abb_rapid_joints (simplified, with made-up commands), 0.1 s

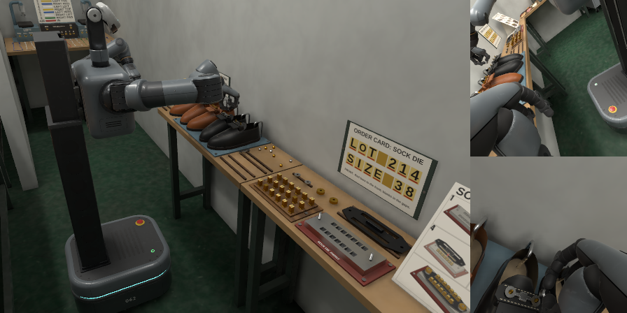R joints 89 60 -84 123 58 -82 98, 568 -72 895, 0 -1 -100, 98 -21 0, 0, tips 17 33 108, 25 55 109, 6 45 65, -13 42 57. L joints -43 55 62 129 120 -104 -67, 250 441 876, 2 0 -100, -21 98 0, 45, tips 17 -4 124, 27 -88 125, 6 -44 75, -13 -40 66. Torso joints 508. Base. Camera -140 -1425 1485, 42 77 -48, 88 -47 3
T_ROB_R: MoveAbsJ [88.5,60.3,-83.5,122.7,57.8,-82.0,98.1], v10, fine, tool0;
T_ROB_R: g_MoveTo 0.3;
T_ROB_R: Set_thumb [16.5,32.9,107.9];
T_ROB_R: Set_index [24.6,54.6,109.3];
T_ROB_R: Set_middle [5.6,44.9,64.9];
T_ROB_R: Set_ring [-13.5,42.0,57.5];
T_ROB_L: MoveAbsJ [-43.5,54.7,61.7,129.2,120.1,-104.0,-66.8], v10, fine, tool0;
T_ROB_L: g_MoveTo 44.9;
T_ROB_L: Set_thumb [16.9,-4.3,123.7];
T_ROB_L: Set_index [27.3,-87.8,125.0];
T_ROB_L: Set_middle [5.6,-43.6,74.6];
T_ROB_L: Set_ring [-13.1,-40.0,66.5];
Set_torso [507.8];
Set_base [0.0,0.0,0.0];

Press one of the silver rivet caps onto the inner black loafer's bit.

T_ROB_R: MoveAbsJ [88.5,60.4,-83.5,122.6,57.8,-81.8,98.0], v10, fine, tool0;
T_ROB_R: g_MoveTo 0.0;
T_ROB_R: Set_thumb [17.3,37.7,106.0];
T_ROB_R: Set_index [24.6,50.5,106.9];
T_ROB_R: Set_middle [5.6,45.0,64.8];
T_ROB_R: Set_ring [-13.3,41.6,57.8];
T_ROB_L: g_MoveTo 44.7;
T_ROB_L: Set_thumb [17.1,-4.4,123.7];
T_ROB_L: Set_index [27.1,-87.6,125.0];
T_ROB_L: Set_middle [5.6,-43.9,74.4];
T_ROB_L: Set_ring [-13.1,-39.9,66.7];
